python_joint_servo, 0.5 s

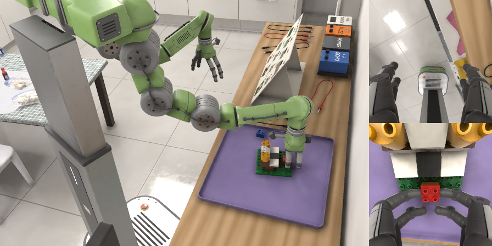R joints 42 9 40 47 141 117 62, 440 -527 20, 0 -1 -100, 81 59 0, 27, tips 19 -21 130, 18 22 130, -18 15 128, -18 -15 128. L joints -16 36 -1 78 119 149 -134, 580 51 107, 0 0 -100, 0 -100 0, 126, tips 18 74 147, 18 -74 147, -18 -74 147, -18 74 147. Torso joints 742. Base. Camera -465 -1054 1068, 48 60 -64, 73 -67 -9
right.servo_j([0.740, 0.158, 0.694, 0.818, 2.455, 2.042, 1.090])
right.gripper.move(0.027)
right.move_thumb(0.019, -0.021, 0.130)
right.move_index(0.018, 0.022, 0.130)
right.move_middle(-0.018, 0.015, 0.128)
right.move_ring(-0.018, -0.015, 0.128)
left.servo_j([-0.284, 0.624, -0.019, 1.367, 2.084, 2.592, -2.344])
left.gripper.move(0.126)
left.move_thumb(0.018, 0.074, 0.147)
left.move_index(0.018, -0.074, 0.147)
left.move_middle(-0.018, -0.074, 0.147)
left.move_ring(-0.018, 0.074, 0.147)
torso.move(0.742)
base.move(0.000, 0.000, 0.000)

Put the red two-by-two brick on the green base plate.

right.servo_j([0.740, 0.153, 0.699, 0.821, 2.452, 2.048, 1.088])
right.gripper.move(0.031)
right.move_thumb(0.019, -0.024, 0.131)
right.move_index(0.018, 0.024, 0.130)
right.move_middle(-0.018, 0.017, 0.128)
right.move_ring(-0.018, -0.017, 0.128)
